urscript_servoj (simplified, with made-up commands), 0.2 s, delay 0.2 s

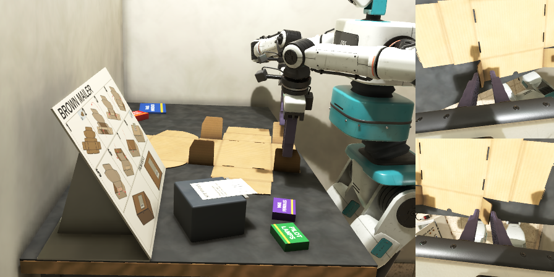R joints 79 27 -76 129 83 -90 110, 306 -11 921, 4 24 -97, -17 -96 -24, 28. L joints 105 74 -103 124 -75 80 -141, 352 256 921, -4 -23 -97, -16 -96 24, 28. Torso joints 331. Camera 624 1323 1282, -6 -95 -30, -100 4 4
right: servoj([1.3736, 0.4663, -1.3280, 2.2522, 1.4435, -1.5700, 1.9222])
right: rq_move(199)
left: servoj([1.8288, 1.2835, -1.7990, 2.1647, -1.3172, 1.3930, -2.4575])
left: rq_move(200)
set_torso([0.331])

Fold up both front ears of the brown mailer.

right: servoj([1.3732, 0.3624, -1.3374, 2.1706, 1.4068, -1.5475, 1.9398])
right: rq_move(200)
left: servoj([1.8081, 1.2143, -1.7755, 2.2057, -1.3023, 1.3393, -2.3548])
